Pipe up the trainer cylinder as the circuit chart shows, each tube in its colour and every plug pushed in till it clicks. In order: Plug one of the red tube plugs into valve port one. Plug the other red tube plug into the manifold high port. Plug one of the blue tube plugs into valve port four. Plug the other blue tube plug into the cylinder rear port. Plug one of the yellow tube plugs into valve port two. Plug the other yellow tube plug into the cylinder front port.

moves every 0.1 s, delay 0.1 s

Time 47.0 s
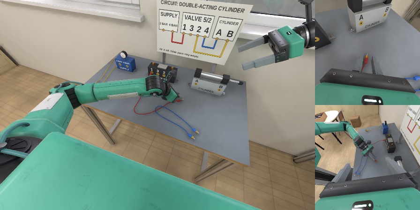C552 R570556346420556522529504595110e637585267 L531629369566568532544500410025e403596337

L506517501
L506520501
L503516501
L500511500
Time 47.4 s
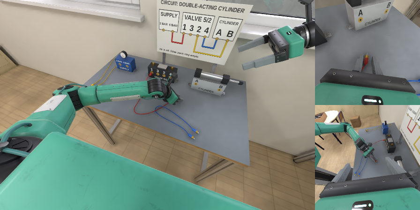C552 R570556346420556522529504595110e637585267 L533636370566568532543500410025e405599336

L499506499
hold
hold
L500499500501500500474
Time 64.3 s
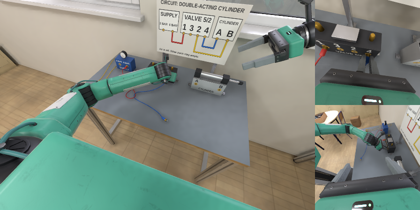C552 R570556346420556522529504596110e637585267 L518629408526571566593500463011e417599341

hold
hold
L499499498500500500514
hold
L499498499
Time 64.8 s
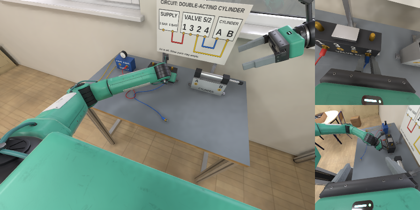C552 R570555346420556522529504595110e637585267 L518629408526571566593500463025e417599341

hold
hold
hold
L497489491500501500500
L495480483500504500500
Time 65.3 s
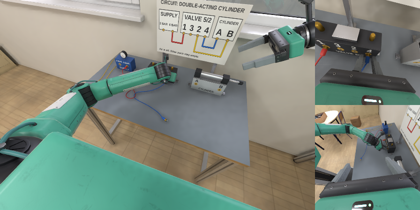C552 R570556346420556522529504595110e637585267 L518628408526571566593500463025e416598341

L493475474500514500500
L493476467500524500500
L493479463500530500500
L494484462500531500500
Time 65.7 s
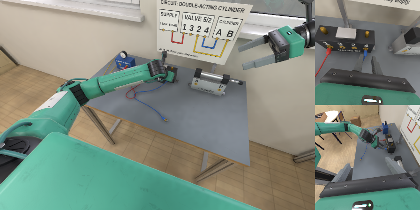C552 R570555346420556522529504596110e637585267 L516619396541571558582500442025e403593339

L494489461500532500500
L494491460499532500500e469480491
L493494460499532500500
L493496460499532499500
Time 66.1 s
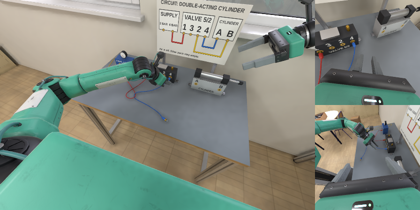C552 R570556346420556522529504596110e637585267 L513614380561571535548501412025e390585335

L493499460499532499500
L493501460500532500500
L493503460500532500500
L493506459499532500500
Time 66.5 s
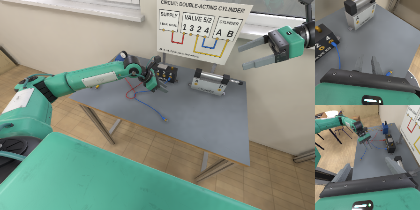C552 R570556346420556522529504596110e637585267 L510614364570571504505501400025e384583332

L492510460499532500500
L492513460499532500500
L494516464499529499500
L495519469499526500500
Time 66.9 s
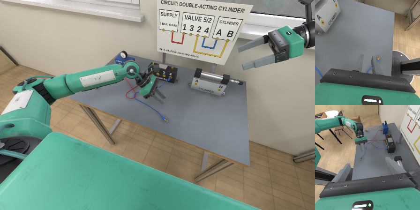C552 R570556346420556522529504595110e637585267 L507619348565571473461500408025e384586331

L497519476500521500500
L499518483500516500500
L500515490500510500500
L501510495
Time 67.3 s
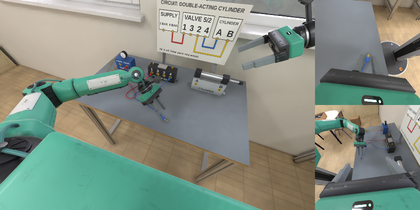C552 R570556346420556522529504595110e637585267 L506627339555571456437500422025e388590332

L501505498
hold
hold
hold
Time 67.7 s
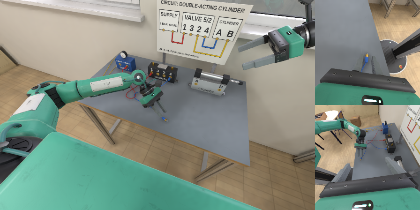C552 R570556346420556522529504595110e637585267 L506629339554571455436500423025e389591332

hold
L503508496
L506516494
L505519494
L503517497500500501500
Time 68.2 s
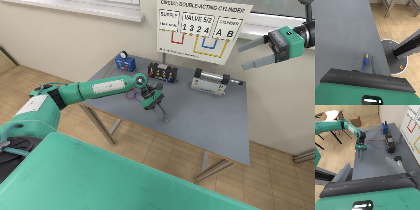C552 R570556346420556522529504595110e637585267 L508634337554571455436500423025e390593332

L501512498
L500506499
L499502499
hold
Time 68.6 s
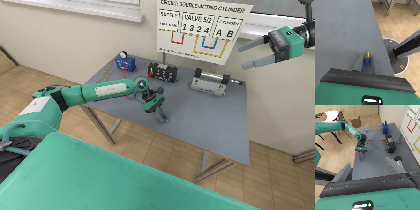C552 R570556346420556522529504595110e637585267 L508638337554571455436499423025e391595331

L500499499
L500499499500500500474
hold
hold
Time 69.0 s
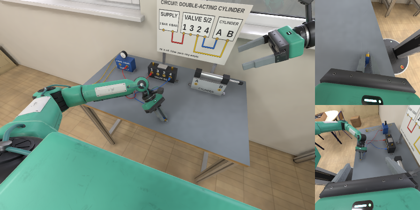C552 R570556346420556522529504595110e637585267 L508638337554571455436499423012e391595331

hold
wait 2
L502487501500496500500
L505475503501491500500
L511466508501482500500
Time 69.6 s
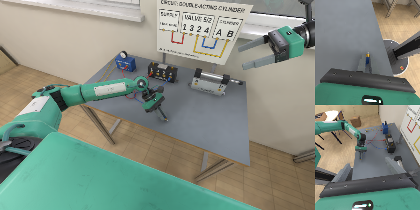C552 R570556346420556522529504595110e637585267 L509634338556572459441500419012e390593332

L518466512500475500500e497484506
L526469517500471499500e504487509
L530476521500470499500e512495510
L532483523500469499500
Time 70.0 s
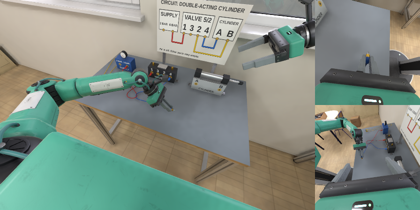C552 R570555346420556522529504595110e637585267 L519621345568571483476500403012e391588335

L532489525500469500500
L531494525501469500500
L530497526501469500500
L528500526501469500500
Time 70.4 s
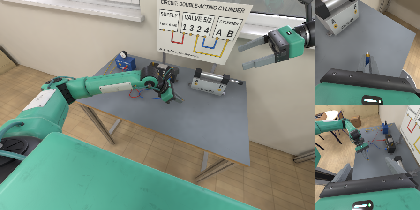C552 R570556346420556522529504595110e637585267 L532618355569571513519500402012e403591339

L527502527500469500500
L526504528500468500500
L526506528501468500500
L524509529501469500500
